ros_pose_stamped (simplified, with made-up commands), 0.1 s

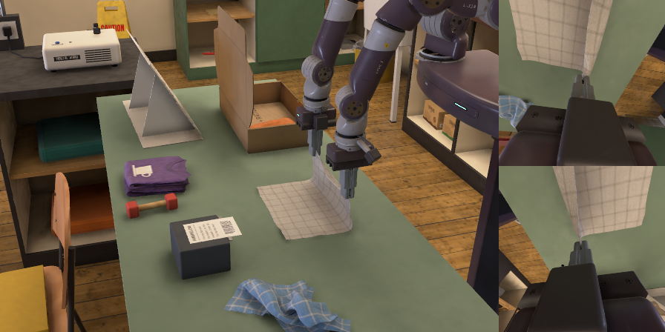R 446 -115 102, -1 0 -100, 100 0 -1, 2. L 448 112 101, -2 1 -100, -100 -1 2, 2. Base. Camera 974 1241 815, -22 -86 -47, -97 25 -1
right_pose: {position: {x: 0.4461, y: -0.1151, z: 0.1017}, orientation: {x: -0.706, y: -0.708, z: 0.004, w: 0.002}}
right_gripper: {position: 0.0017}
left_pose: {position: {x: 0.4478, y: 0.1118, z: 0.1005}, orientation: {x: 0.709, y: -0.705, z: -0.011, w: 0.002}}
left_gripper: {position: 0.0018}
base: {forward: 0.0000, left: 0.0000, turn_left: 0.000}

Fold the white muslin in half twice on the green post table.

right_pose: {position: {x: 0.4718, y: -0.1146, z: 0.1078}, orientation: {x: -0.706, y: -0.708, z: 0.004, w: 0.002}}
right_gripper: {position: 0.0022}
left_pose: {position: {x: 0.4730, y: 0.1114, z: 0.1046}, orientation: {x: 0.709, y: -0.705, z: -0.011, w: 0.002}}
left_gripper: {position: 0.0043}
